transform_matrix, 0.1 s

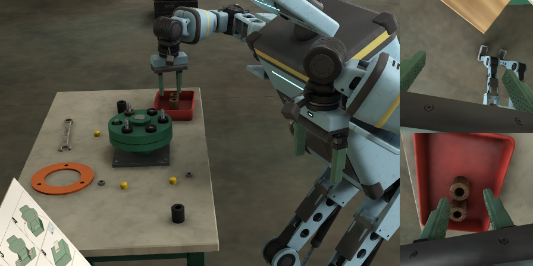R 307 -486 75, 0 -1 -100, 99 -12 0, 48. L 361 393 250, 0 0 -100, 0 -100 0, 110. Base. Camera 993 1224 817, -38 -82 -44, -90 43 -2
right matrix: 0.119 0.993 0.002 0.307 0.993 -0.119 -0.005 -0.486 -0.005 0.003 -1.000 0.075; gripper: 0.048
left matrix: 1.000 0.000 0.005 0.361 0.000 -1.000 0.000 0.393 0.005 0.000 -1.000 0.250; gripper: 0.110
base: 0.000 0.000 0.000

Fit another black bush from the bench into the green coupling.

right matrix: 0.059 0.998 -0.006 0.347 0.998 -0.059 -0.007 -0.502 -0.008 -0.006 -1.000 0.087
left matrix: 1.000 0.000 0.004 0.361 0.000 -1.000 0.000 0.393 0.004 0.000 -1.000 0.250
